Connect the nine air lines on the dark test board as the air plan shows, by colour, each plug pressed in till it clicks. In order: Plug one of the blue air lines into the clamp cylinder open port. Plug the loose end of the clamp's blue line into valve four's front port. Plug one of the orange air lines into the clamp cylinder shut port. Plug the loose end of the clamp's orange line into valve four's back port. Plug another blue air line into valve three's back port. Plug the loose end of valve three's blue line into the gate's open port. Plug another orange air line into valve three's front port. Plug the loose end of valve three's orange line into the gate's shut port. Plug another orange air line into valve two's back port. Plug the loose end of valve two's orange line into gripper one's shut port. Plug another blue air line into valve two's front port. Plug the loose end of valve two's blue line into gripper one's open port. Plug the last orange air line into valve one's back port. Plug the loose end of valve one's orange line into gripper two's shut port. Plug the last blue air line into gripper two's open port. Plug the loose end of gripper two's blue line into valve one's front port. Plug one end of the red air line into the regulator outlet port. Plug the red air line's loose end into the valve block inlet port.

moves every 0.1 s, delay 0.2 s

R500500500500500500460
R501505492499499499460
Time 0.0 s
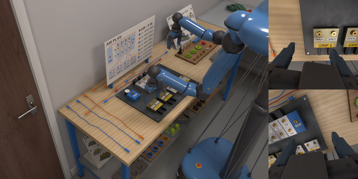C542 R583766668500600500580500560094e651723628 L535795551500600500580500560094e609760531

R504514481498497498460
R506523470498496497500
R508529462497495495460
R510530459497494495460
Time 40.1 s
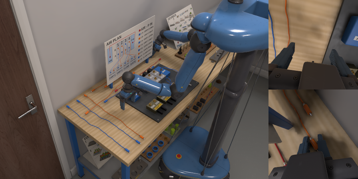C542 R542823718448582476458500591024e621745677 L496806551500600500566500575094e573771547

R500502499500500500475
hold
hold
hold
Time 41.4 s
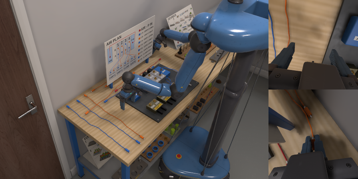C542 R542817718448582476458500591011e624749674 L496807551500600500566500575094e573771547

R541500468499508500500
R549508463499508499500
R553507465500506499500
R553503470500504499500
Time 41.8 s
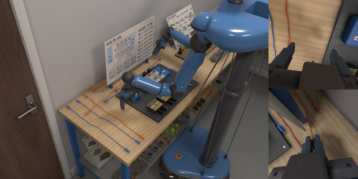C542 R554812709446582481467500594011e638763659 L496806551500600500566500575094e573771547

R549500473500503500500
R542502476500503501500
R535507478499503501500
R526512482
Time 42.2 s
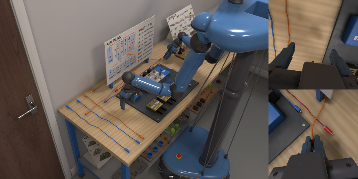C542 R576813695445583486474500597011e655772640 L496806551500600500566500575094e573771547

R517517488500501500500
R509519494
R504516497
R502510499
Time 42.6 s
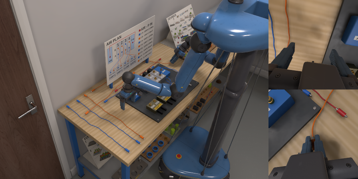C542 R588818688444582487477500597011e664774628 L497806551500600500566500575094e573771547

R501504500
hold
hold
hold
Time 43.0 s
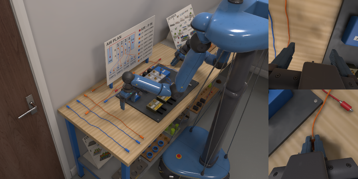C542 R589823687444582487477500597011e665774627 L496806551500600500566500575094e573771547

R500501499500500500513
hold
hold
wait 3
R500498499 L500499497500499500460
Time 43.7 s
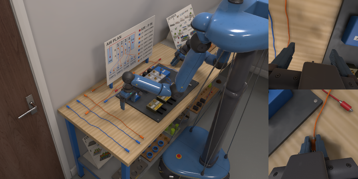C542 R589823687444582488478499597023e665774627 L496806551500600500566500575094e573771547

R501487499 L502497486497493502460
R501474501 L504494472495486504460
R502468501 L506491458493480506500
R504469501 L507488448492477506460
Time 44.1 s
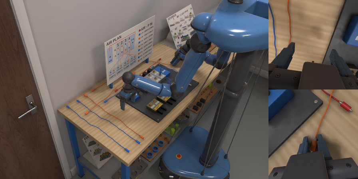C542 R589821687444582487477500597024e665774627 L497806548499600498563502578094e574771546

R505474501 L509486442492476506460
R504480500 L509484438491476506468
R502489500 L510484436491477505500
L510484436492478504500
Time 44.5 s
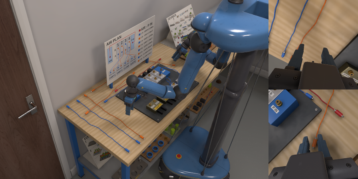C542 R591808687444582487477500597024e665774628 L500801527492599486533515593041e578772544

L510484437493480504500
L510484437493482503500
L511485440494484502500
L511485445495486501500
